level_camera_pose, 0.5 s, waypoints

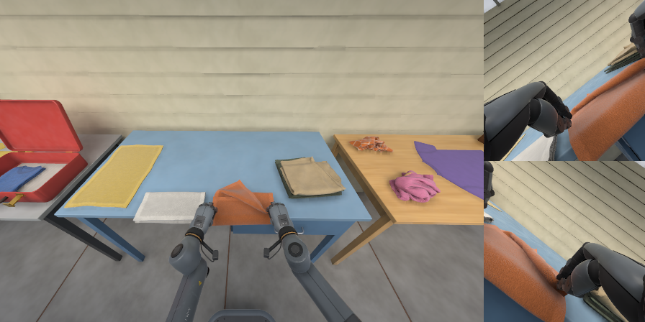R 122 639 365, -10 77 63, -12 -64 76, 0, tips 16 38 124, 24 50 125, 6 51 126, -13 48 120. L -121 636 361, 13 76 64, -15 65 -74, 0, tips 16 -40 123, 24 -51 125, 6 -50 124, -13 -51 121. Base. Head 0 43. Camera 1507, 0 68 73, 100 0 0
R531660341490577563488436576000t500500500i500500500m500500500r500500500 L470659340513576564485565426000t500500500i500500500m500500500r500500500 B500500500 E500500

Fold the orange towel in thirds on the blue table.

R531660341490578562488437577000t505531486i498481491m500489494 L470649345514585550479552417031t501518501i502481500m500479500r498480500
